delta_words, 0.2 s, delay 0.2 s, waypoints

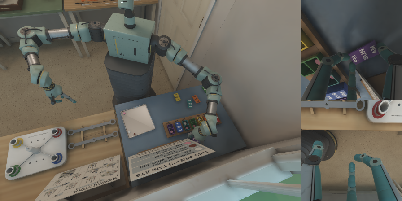R -532 860 444, 0 100 0, -98 0 21, 62, tips 0 -85 146, 13 8 147, -14 8 147. L 371 939 222, 0 100 0, 36 0 -93, 54, tips 0 75 147, 14 -6 146, -14 -6 146. Base. Camera 959, 7 88 47, 100 -7 0

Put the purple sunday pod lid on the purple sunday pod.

R right 1 tipaway 0 close 1t500501500i500500500m500500500 L right 1 up 53 away 23 tipaway 0 close 14t500479504i499512496m500512497 B500500500
